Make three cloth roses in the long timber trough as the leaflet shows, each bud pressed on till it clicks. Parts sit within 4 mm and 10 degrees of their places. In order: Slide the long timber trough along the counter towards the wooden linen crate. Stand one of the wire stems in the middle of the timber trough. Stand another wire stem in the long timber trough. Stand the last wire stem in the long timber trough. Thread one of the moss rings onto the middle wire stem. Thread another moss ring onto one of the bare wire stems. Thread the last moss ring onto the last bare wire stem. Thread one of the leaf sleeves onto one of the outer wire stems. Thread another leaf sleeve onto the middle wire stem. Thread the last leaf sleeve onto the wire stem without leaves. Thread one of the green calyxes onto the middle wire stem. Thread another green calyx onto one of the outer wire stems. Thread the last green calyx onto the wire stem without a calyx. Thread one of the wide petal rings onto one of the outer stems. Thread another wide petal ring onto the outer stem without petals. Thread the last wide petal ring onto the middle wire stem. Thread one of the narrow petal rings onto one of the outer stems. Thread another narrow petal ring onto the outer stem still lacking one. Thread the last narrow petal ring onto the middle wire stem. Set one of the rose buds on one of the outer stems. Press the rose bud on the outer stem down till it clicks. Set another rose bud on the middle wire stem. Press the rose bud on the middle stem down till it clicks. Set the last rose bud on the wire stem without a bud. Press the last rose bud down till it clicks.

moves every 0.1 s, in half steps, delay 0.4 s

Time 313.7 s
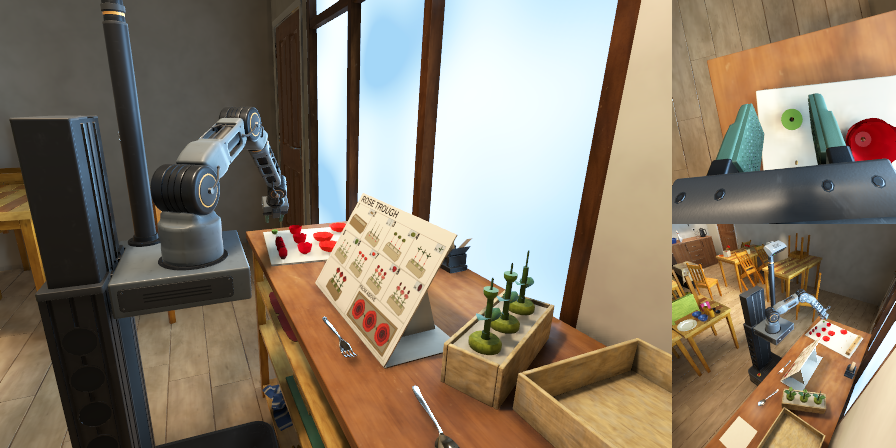C517 R438608631480577561595500531043e434512539

R503542504
R500538500
R500532500
R500518500
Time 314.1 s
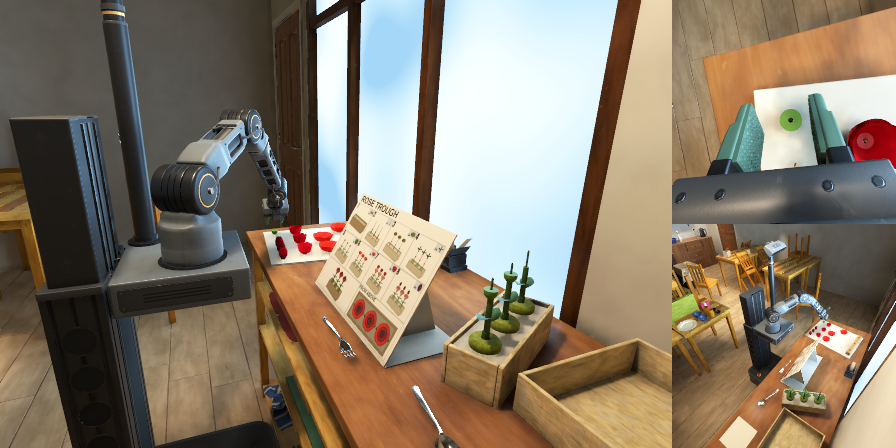C517 R438612631480577561595500531043e434516540

hold
hold
R500500500500500500460
R500500500500500500460
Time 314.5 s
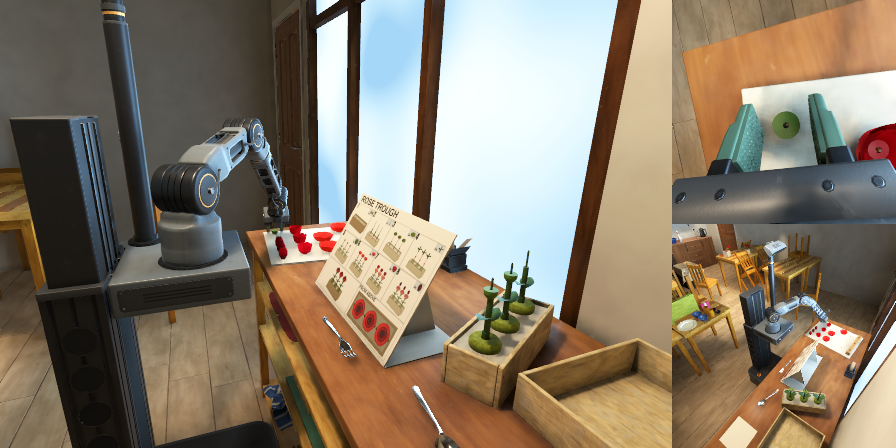C517 R438620631481577561595500530043e434521542

R500500500500500500460
hold
hold
R501500498500500500467
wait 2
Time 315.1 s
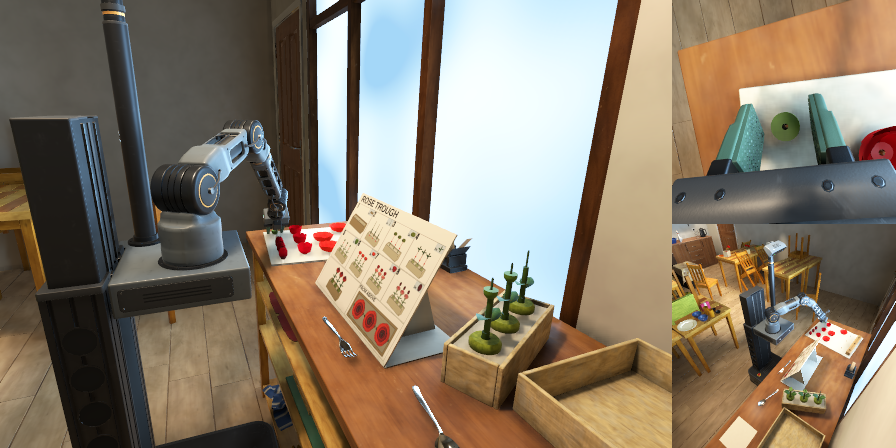C517 R438620631481577561595500530037e434521542

hold
hold
R500476500
R501450498
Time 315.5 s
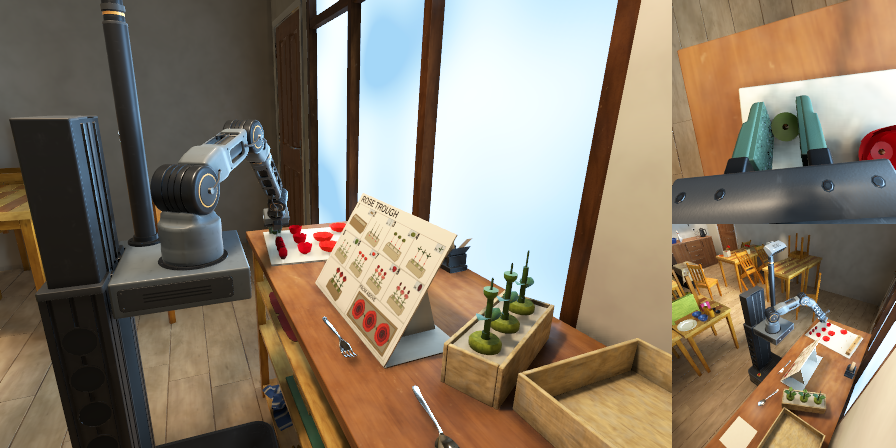C517 R438620631481577561595500530024e434521542

R517436484500504500500
R535438466500510500500
R561436445500518500500
R579436426500524500500
R592438414500528500500
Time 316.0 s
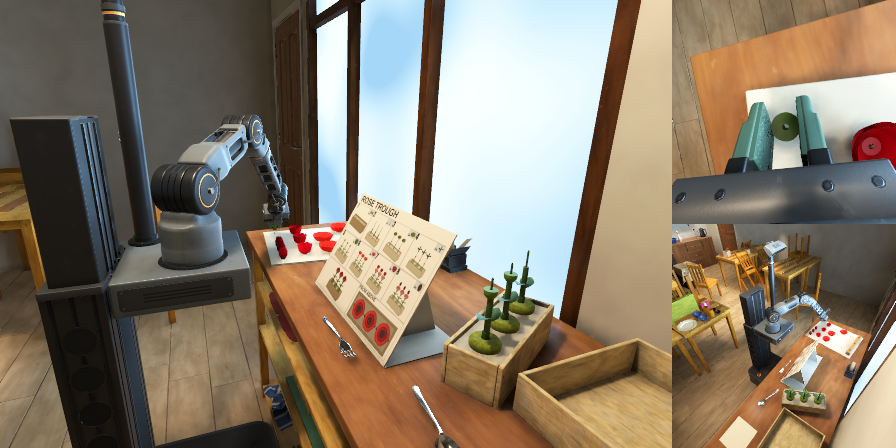C517 R439614631481577561595500530024e434518541

R595442411498528499500
R595444411498528499500
R596444409498530499500
R596444409500530500500
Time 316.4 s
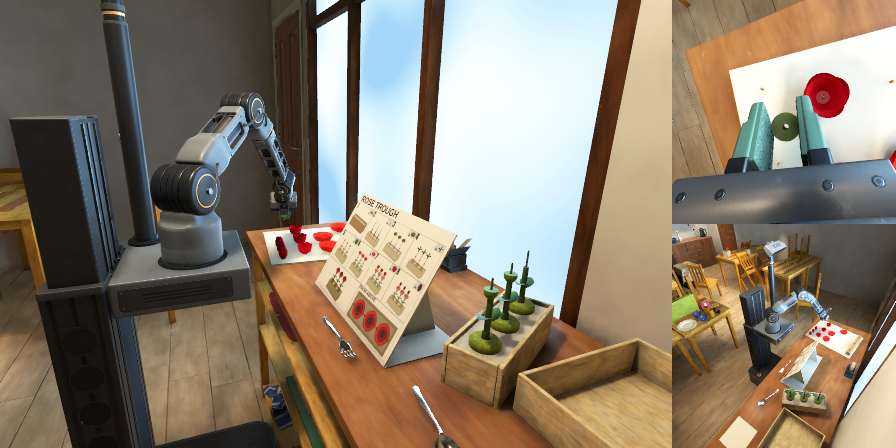C517 R455599617491576564599500513024e439499529

R595444411500528500500
R595444411500528500500
R597442412498530499500
R595442411498530499500
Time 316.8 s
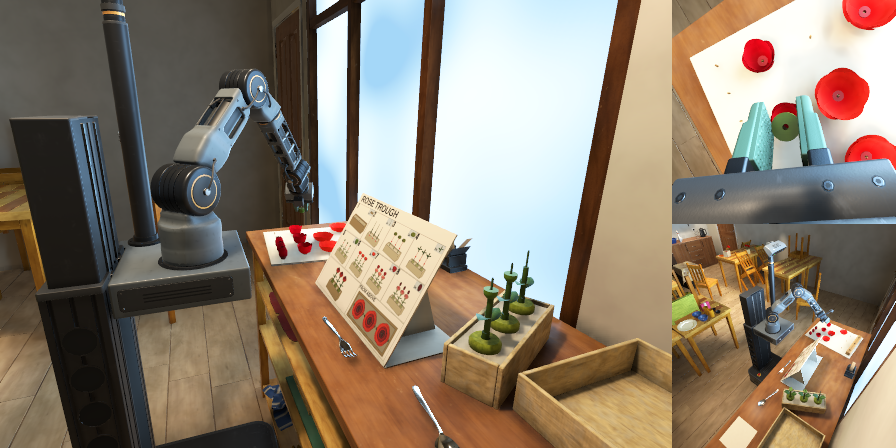C517 R475586598505576564600500493024e443487514

R597442412500530500500
R598442410500530500500
R598444410498530499500
R596448409498530499500
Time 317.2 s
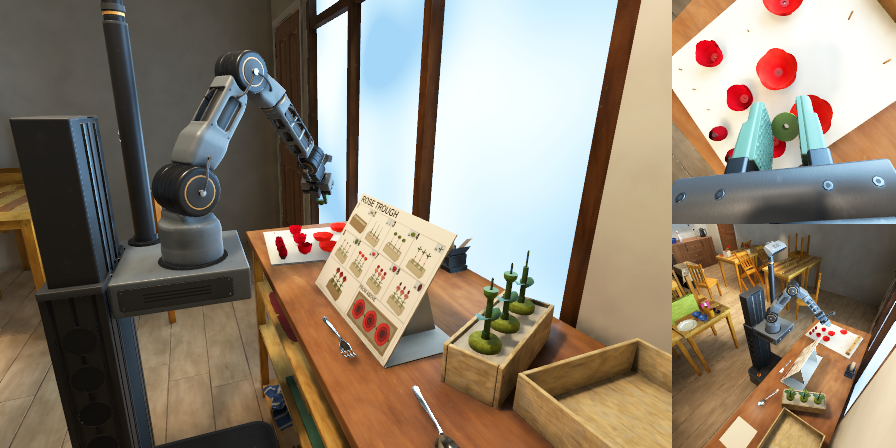C517 R495574580518576562596500473024e444479501

R596452405500530500500
R597460399500530500500
R595468395500530500500
R593476394498530499500
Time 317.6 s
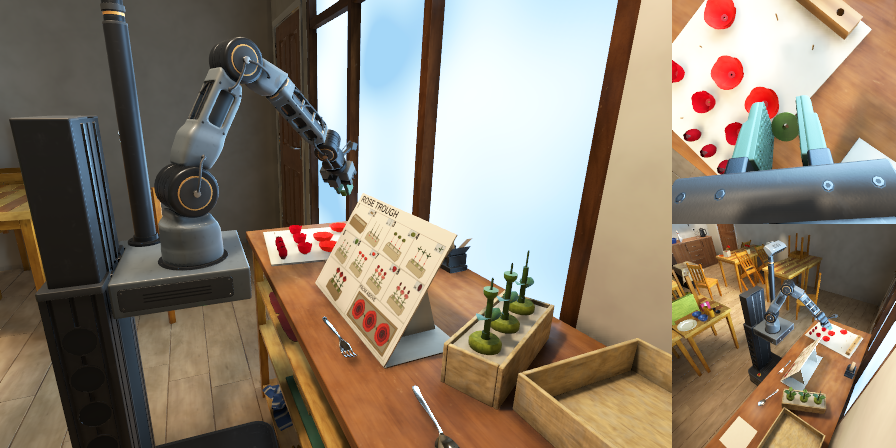C517 R515563561530577557588500453024e444475490

R590486391498530499500
R590496386500530500500
R589502384500530500500
R585506384498530499500
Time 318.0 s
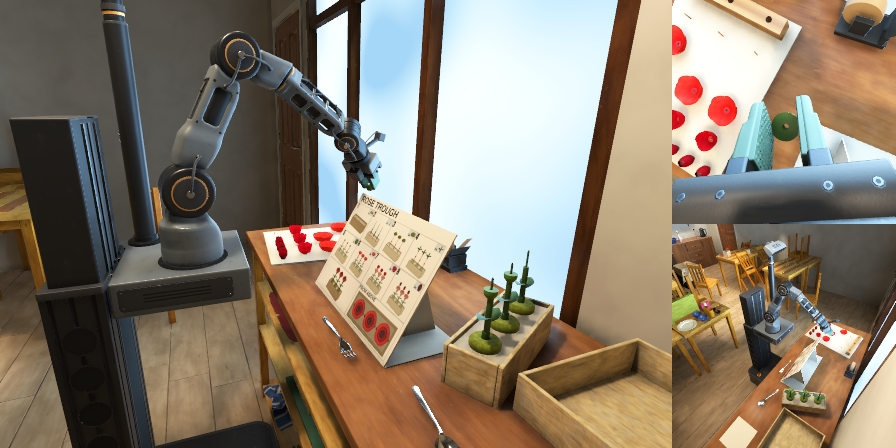C517 R534555540541577549577500436024e447474483

R583510383498530499500
R584510381499530497500
R584510381501530498500
R584510381500530500500
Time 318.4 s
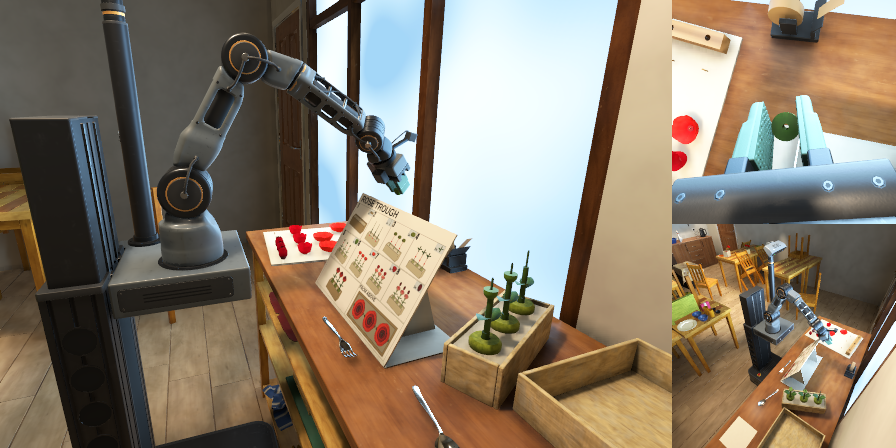C517 R552555516550577540561501421024e454477478

R584512381498530499500
R584512381498530499500
R584510381498530499500
R585510379501530498500
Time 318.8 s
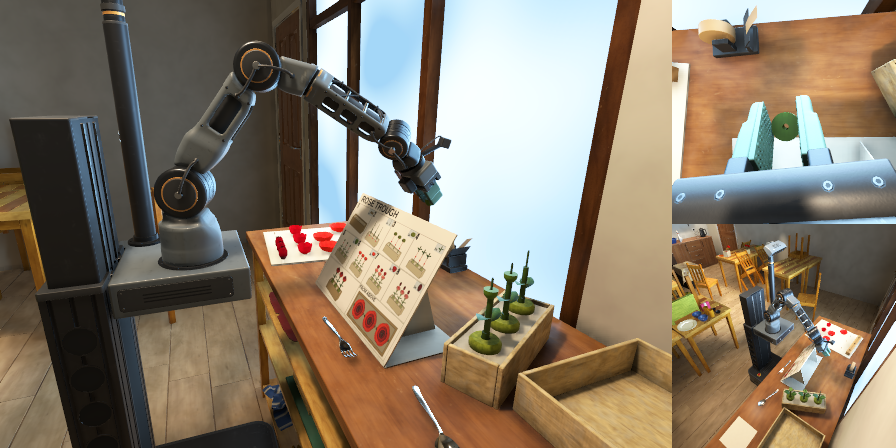C517 R569557491557577528544501410024e464483472

R584512381501530498500
R577514391500528500500
R568516404498524499500
R551520429498518499500
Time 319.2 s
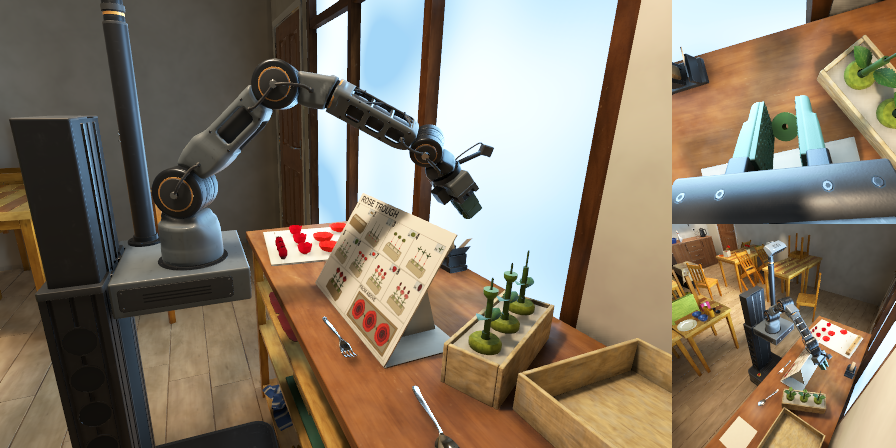C517 R587559466562577516524500403023e475493465

R533520452499512497500
R516514477
hold
hold
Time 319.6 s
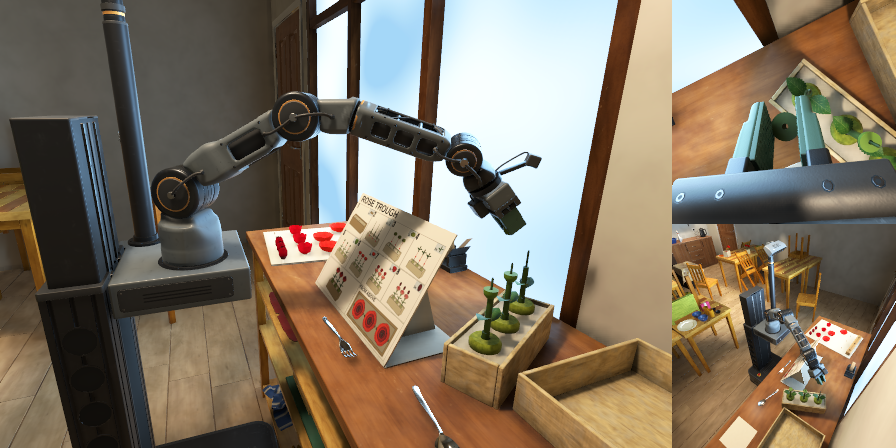C517 R600563447563577505507500400023e485509458

hold
R513502500
R526506502
R526514502
R515516501
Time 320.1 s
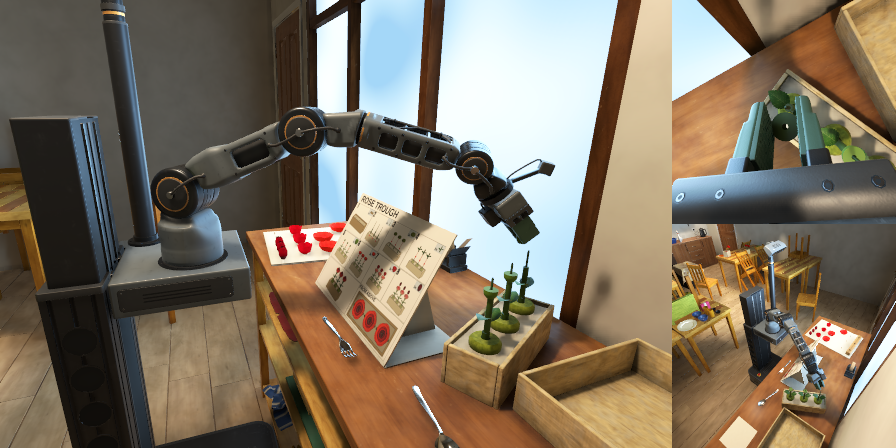C517 R602565444565576503505500400023e487513457

R506510501500500500500
hold
hold
hold
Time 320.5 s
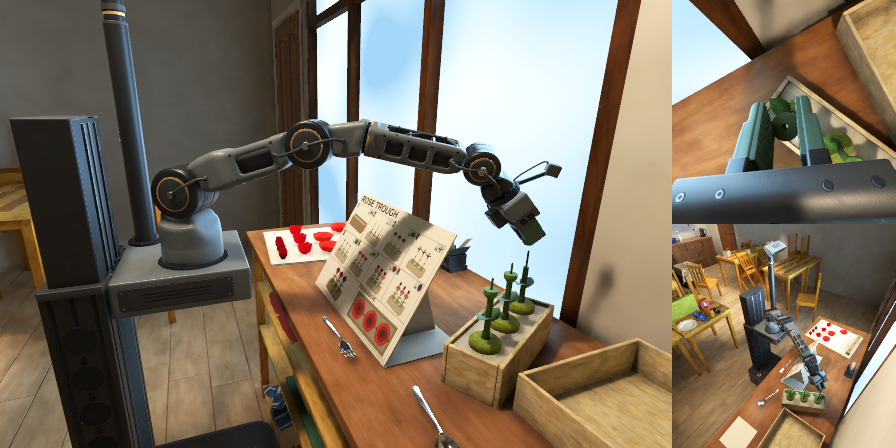C517 R606567444564577503505500400023e490521456

hold
R500504500
R500508500
R500512500
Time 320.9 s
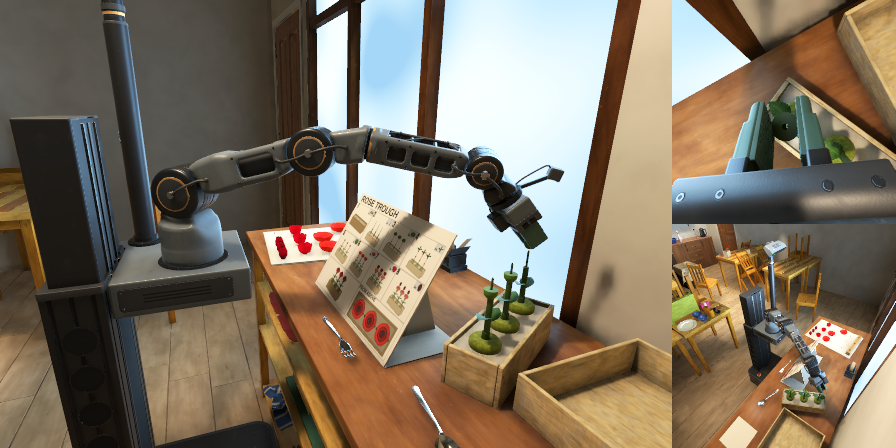C517 R606567444564577503505500400023e491522456

R500512500
R500510500
R500510500
R500510500
R500512500
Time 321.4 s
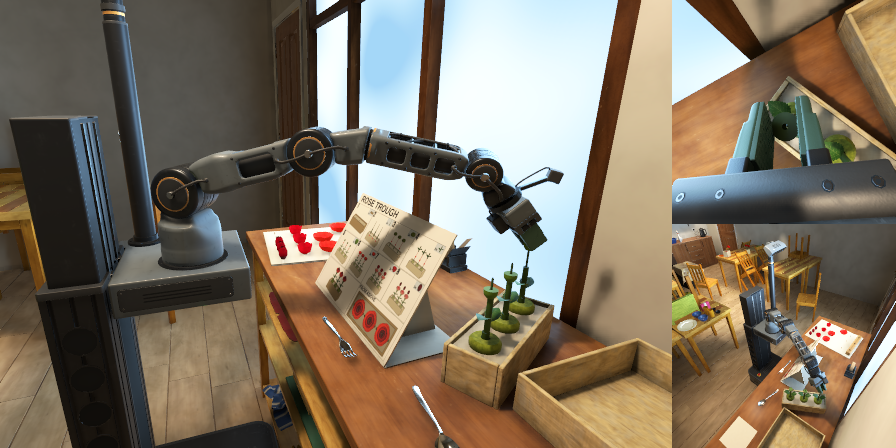C517 R606569444564577503505500400023e491523456

R500510500
R500512500
R500512500
R500512500
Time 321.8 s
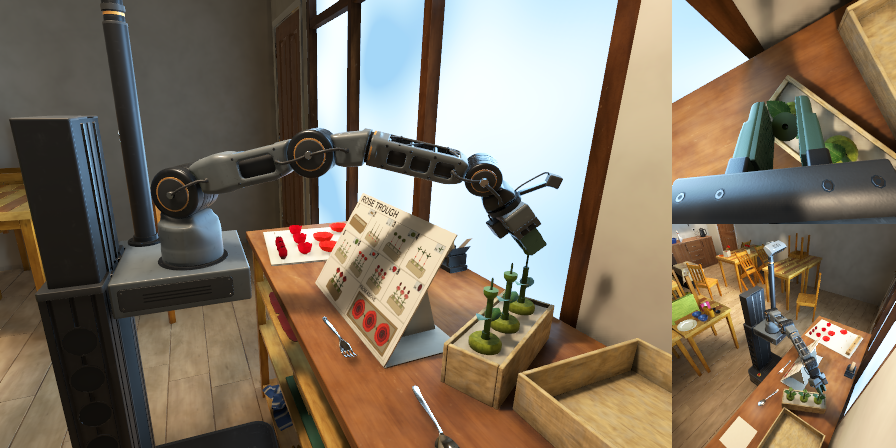C517 R606571444564577503505500400023e491523456

R498514499
R498514499
R501514498
R501512498
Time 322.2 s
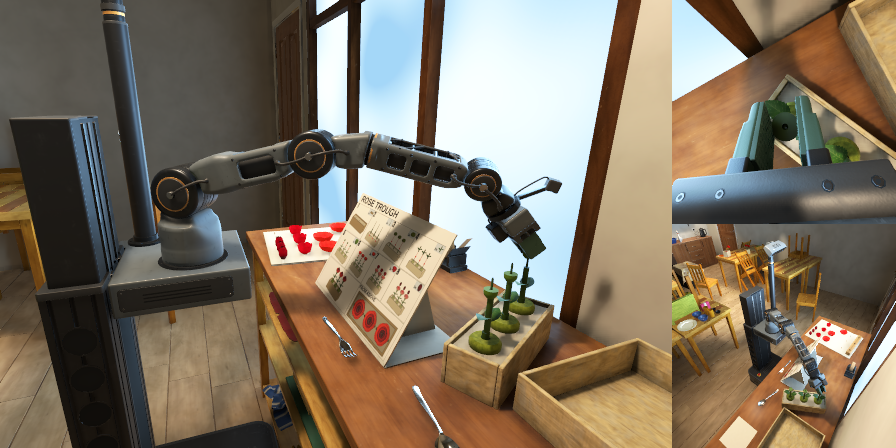C517 R606573444564576503505500400023e491524456

R500512500
R500510500500500500515
R500508500
hold
